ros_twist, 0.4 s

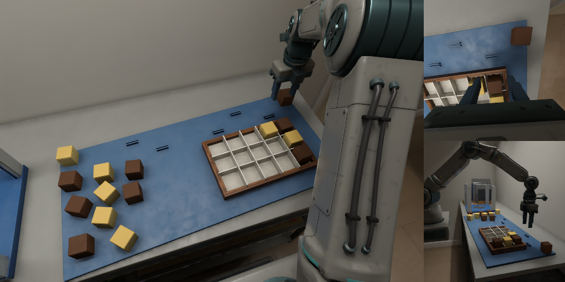R 595 -261 151, -1 0 -100, -1 -100 0, 54. Base. Camera 130 134 696, 54 -18 -82, -31 -95 1

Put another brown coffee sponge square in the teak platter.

twist: {linear: {x: 0.142, y: -0.145, z: -0.047}, angular: {x: 0.00, y: 0.00, z: -0.13}}
gripper: {position: 0.054}
cmd_vel: {linear: {x: 0.000, y: 0.000}, angular: {z: 0.000}}
